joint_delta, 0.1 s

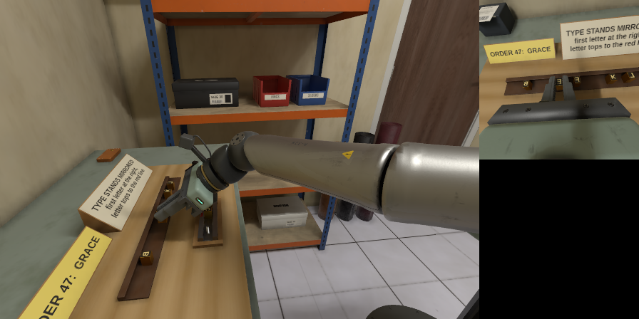R joints -32 87 -79 90 -38 -57 -80, 784 -107 75, 82 0 -58, 0 -100 0, 13. Torso joints 531. Camera 653 271 376, -8 -89 -44, -99 10 -2

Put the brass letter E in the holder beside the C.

R459493489609519441462496
